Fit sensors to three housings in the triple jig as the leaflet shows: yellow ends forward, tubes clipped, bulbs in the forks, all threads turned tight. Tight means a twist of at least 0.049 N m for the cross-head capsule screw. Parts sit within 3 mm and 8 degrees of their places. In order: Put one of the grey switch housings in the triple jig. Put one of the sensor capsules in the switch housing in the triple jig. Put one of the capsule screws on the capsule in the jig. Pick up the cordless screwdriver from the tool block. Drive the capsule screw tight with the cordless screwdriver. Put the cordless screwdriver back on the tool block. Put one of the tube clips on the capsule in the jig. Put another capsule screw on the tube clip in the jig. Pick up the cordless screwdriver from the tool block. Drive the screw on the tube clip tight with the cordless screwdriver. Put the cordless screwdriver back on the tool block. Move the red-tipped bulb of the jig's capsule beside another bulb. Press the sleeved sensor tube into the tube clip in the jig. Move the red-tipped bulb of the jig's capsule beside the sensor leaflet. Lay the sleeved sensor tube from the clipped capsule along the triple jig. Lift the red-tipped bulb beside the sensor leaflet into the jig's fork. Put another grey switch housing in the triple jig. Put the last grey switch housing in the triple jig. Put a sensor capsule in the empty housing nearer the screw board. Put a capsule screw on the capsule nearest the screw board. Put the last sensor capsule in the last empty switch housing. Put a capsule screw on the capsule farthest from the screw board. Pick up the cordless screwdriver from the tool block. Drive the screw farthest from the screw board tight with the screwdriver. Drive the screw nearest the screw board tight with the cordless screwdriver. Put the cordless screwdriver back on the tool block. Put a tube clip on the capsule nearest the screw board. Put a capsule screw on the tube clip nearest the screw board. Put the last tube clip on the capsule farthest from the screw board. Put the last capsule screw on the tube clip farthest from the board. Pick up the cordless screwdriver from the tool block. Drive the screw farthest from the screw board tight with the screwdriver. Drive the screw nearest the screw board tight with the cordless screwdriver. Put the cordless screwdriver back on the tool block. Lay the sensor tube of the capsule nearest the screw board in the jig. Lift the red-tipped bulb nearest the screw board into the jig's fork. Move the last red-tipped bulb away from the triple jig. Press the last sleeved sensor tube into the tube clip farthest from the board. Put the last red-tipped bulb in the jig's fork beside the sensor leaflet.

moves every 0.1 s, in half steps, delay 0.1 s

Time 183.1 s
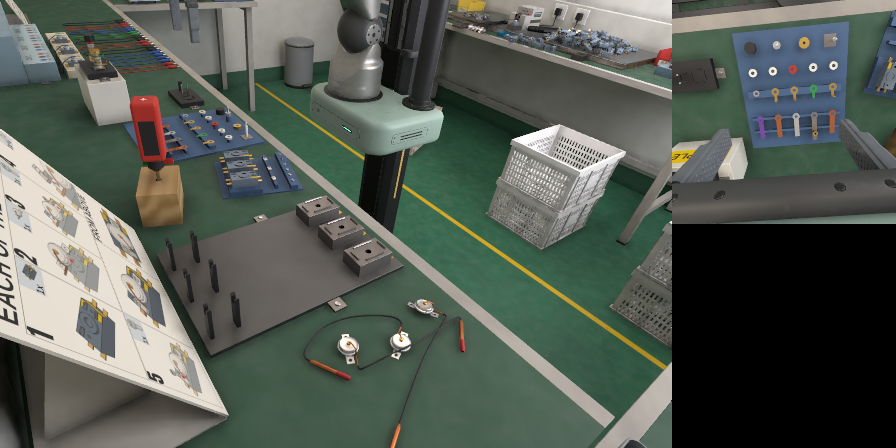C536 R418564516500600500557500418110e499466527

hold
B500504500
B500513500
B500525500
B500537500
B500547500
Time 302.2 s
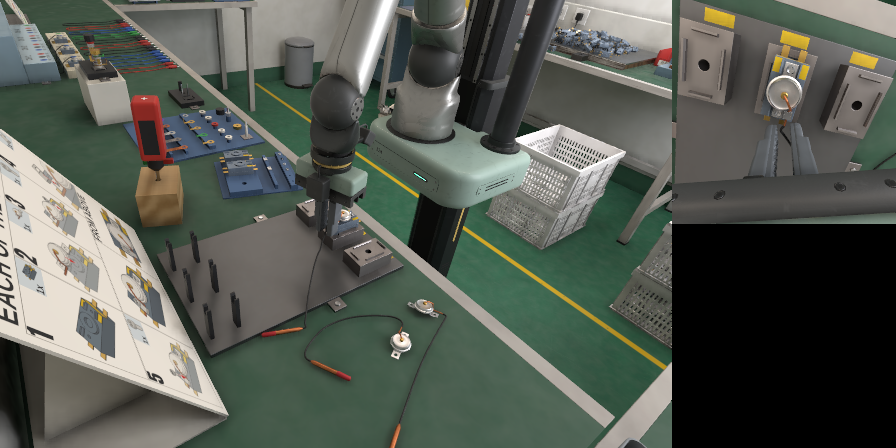C536 R506612397500600500582500442012e535478439

hold
hold
hold
R500500500500500500495
hold
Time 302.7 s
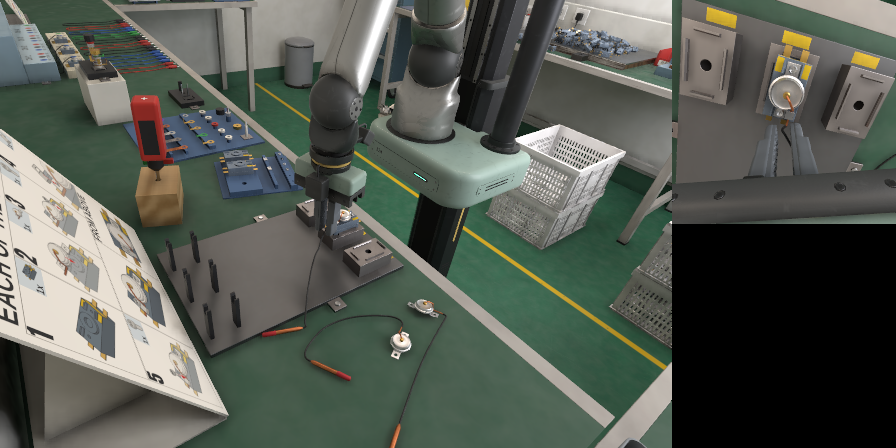C536 R505612398500600500582500442011e534478439

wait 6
R499500498
R499500496
hold
hold
hold
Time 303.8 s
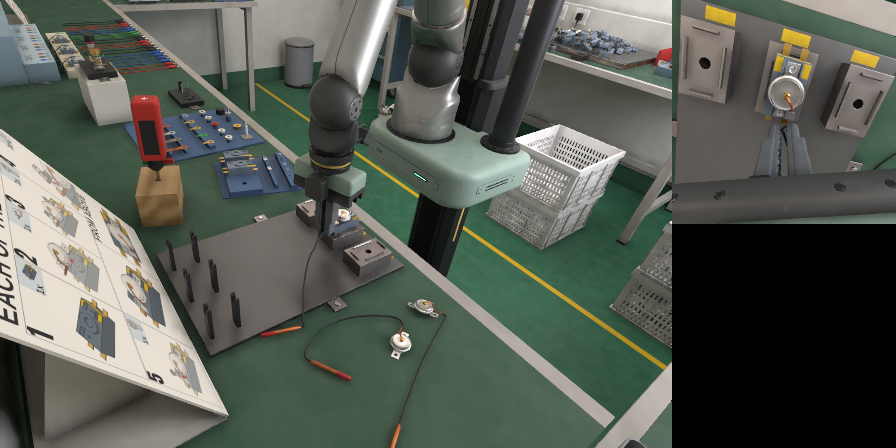C536 R505612397500600500582500443006e534478439

hold
hold
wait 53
R500500503
hold
hold
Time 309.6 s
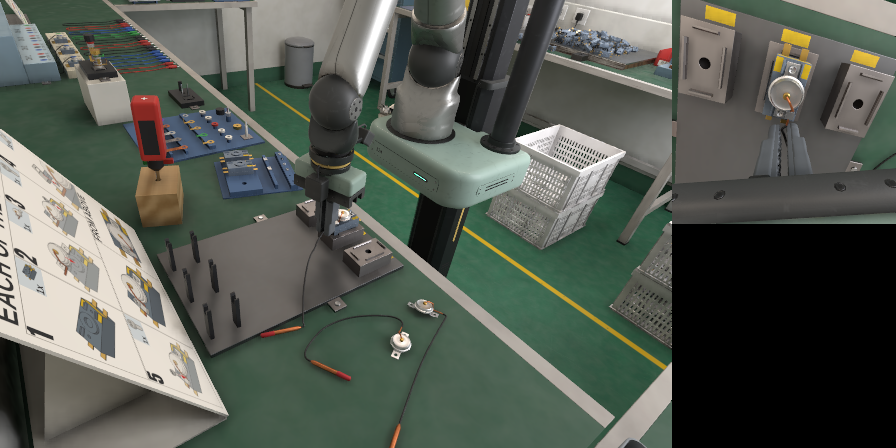C536 R505612397500600500582500443006e534478439

R500500500500500500514
hold
hold
hold
hold
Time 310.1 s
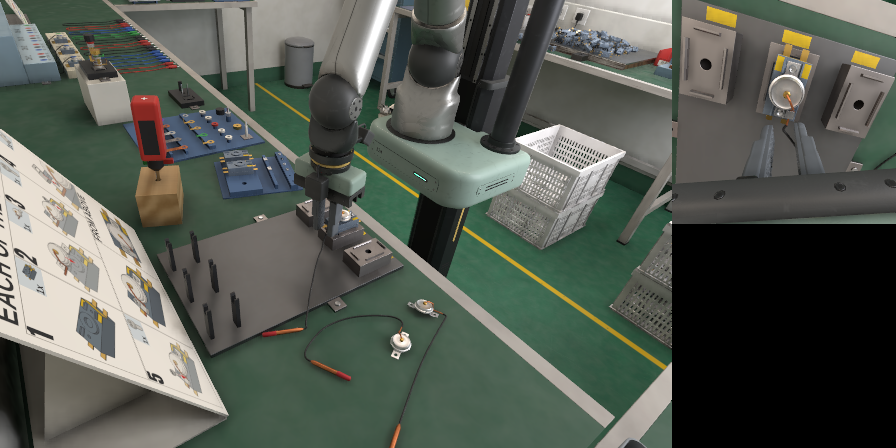C536 R505612397500600500582500443020e534478439

R500496500
R500490500
R500480500
R500472500
R499466493500502500500
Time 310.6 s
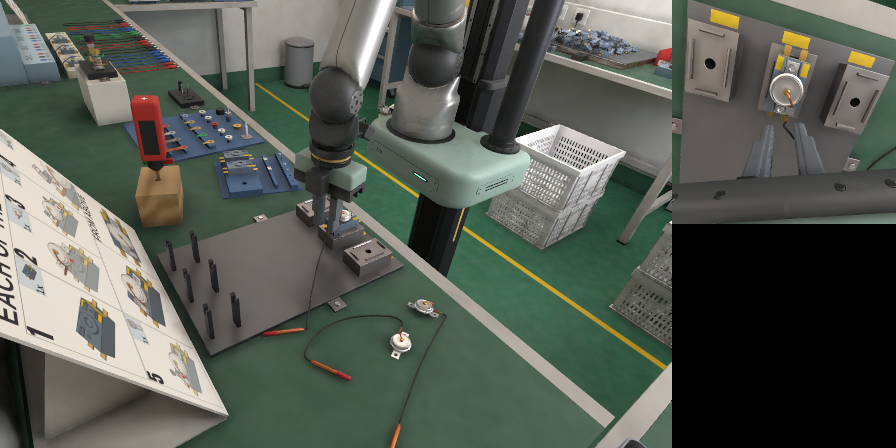C536 R505609397500600500582500443020e535477440

R496466480500508500500
R490482456500520500500
R486502436500530500500
R484514425501534502500
R486514423500534500497
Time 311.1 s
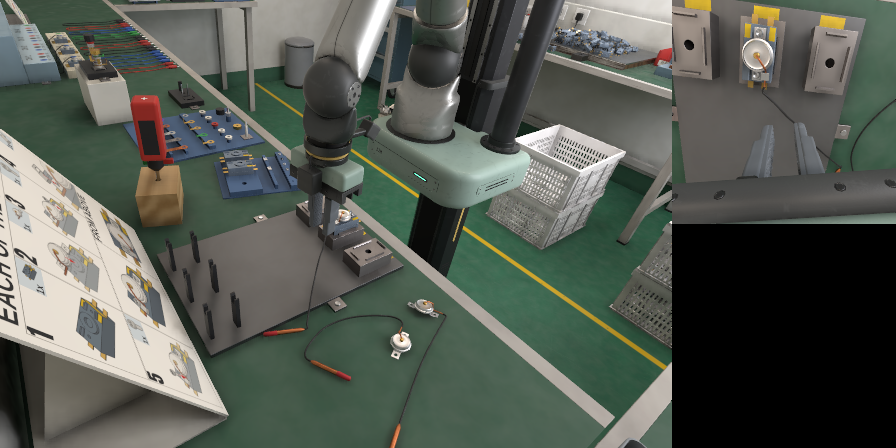C536 R503604386500600500571500429020e537477438

R484514422500534500500
R483514423500534500500
R484514425498534501500
R482514426498534501500
R485512426498534501500
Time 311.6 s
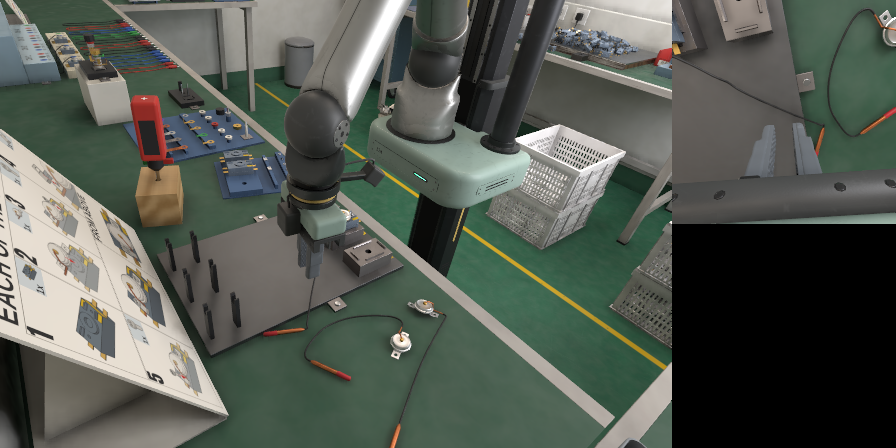C536 R499608365500600500544500410017e537489423

R485512429500532500500
R489510444499524498500
R492508462498516501500
R496502483498508501500
R499500493
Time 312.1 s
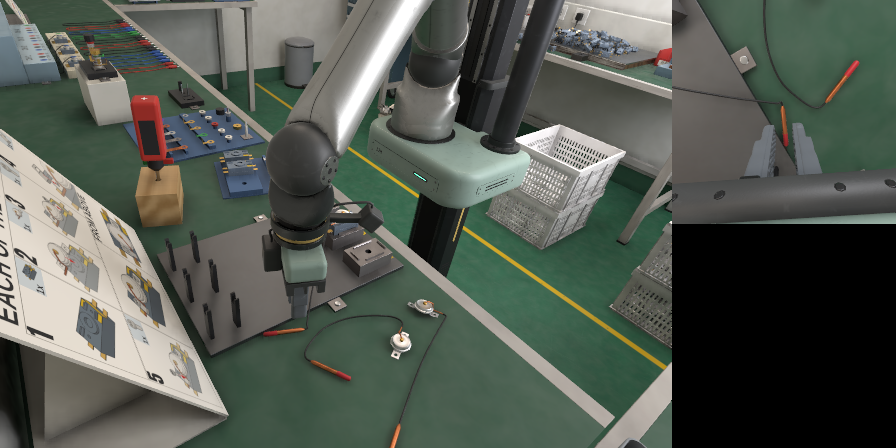C536 R496611350500600500522500402017e536500413

hold
hold
R491510502
R481520503
R480522501
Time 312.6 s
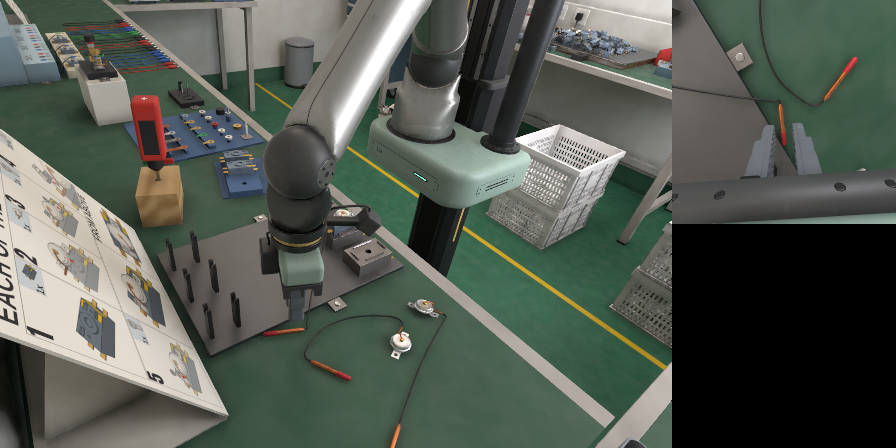C536 R495612350500600500521500402017e536501412

R484518500
R490510501
hold
hold
hold
